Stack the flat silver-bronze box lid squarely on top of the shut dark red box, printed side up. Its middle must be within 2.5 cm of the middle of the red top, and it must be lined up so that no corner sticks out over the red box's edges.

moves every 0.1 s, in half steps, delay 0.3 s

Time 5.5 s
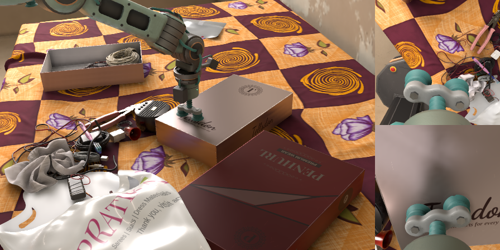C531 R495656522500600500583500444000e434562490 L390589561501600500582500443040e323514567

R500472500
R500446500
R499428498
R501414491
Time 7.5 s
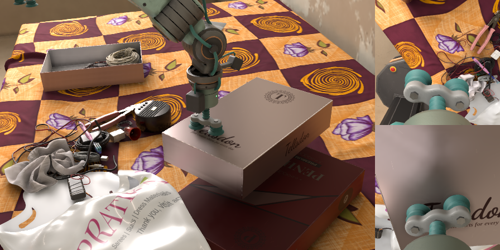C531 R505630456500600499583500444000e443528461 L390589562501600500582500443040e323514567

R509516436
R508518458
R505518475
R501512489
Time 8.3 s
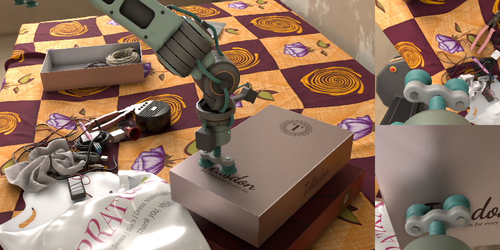C531 R508635435500600499583499444000e445536448 L390589562501600500582500443040e323514567

R499520496
R501522496
R499518498502500499500
R500516500
R500514500
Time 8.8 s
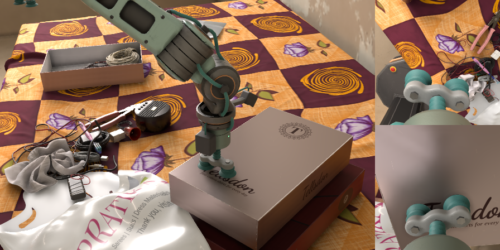C531 R508637435500600500583500444000e445539447 L390589561501600500582500443040e323514567

R500510500
hold
hold
R500504500501500502530
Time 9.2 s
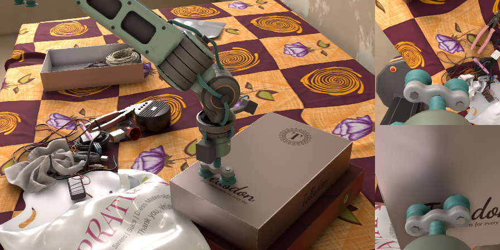C531 R508640435500600501582500443000e445541446 L390589562501600500582500443040e323514567

hold
R500502500
R499498498
R499482498
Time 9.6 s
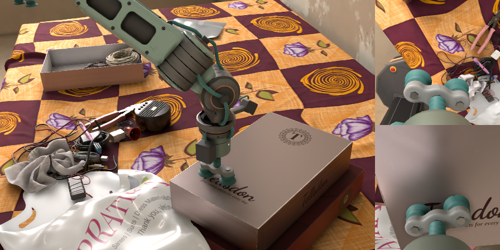C531 R508640435500600501582500443000e445541446 L390589562501600500582500443040e323514567

R498466501
R495444504
R488424502
R478412503
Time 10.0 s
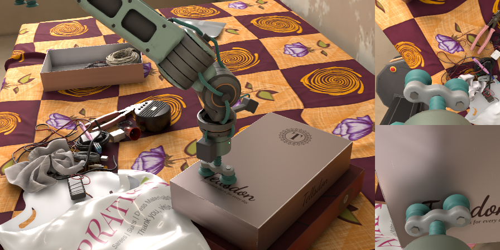C531 R508637435500600501582501443040e445538446 L390589561500600500582500443040e323514567

R468408504
R461418504
R459436502
R465458503
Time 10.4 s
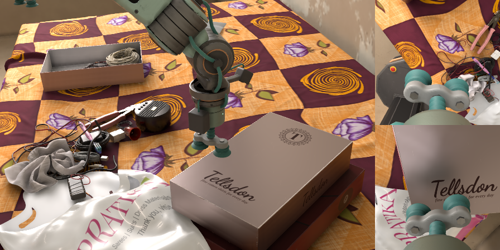C531 R504619435500600501583501444040e442520450 L390589561500600500582500443040e323514567

R476474503
R488488502
hold
hold
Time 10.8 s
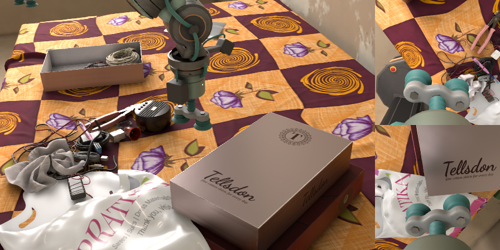C531 R496609436500600501583501444040e438508454 L390589561500600500582500443040e323514567

hold
hold
hold
hold
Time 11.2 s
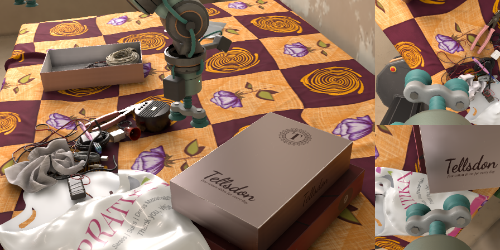C531 R496609436499600501583501444040e438507455 L390589561500600500582500443040e323514567

hold
hold
hold
hold
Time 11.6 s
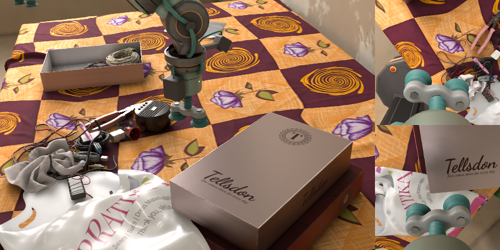C531 R496609436499600501583501444040e438507455 L390589561501600500582500443040e323514567

done
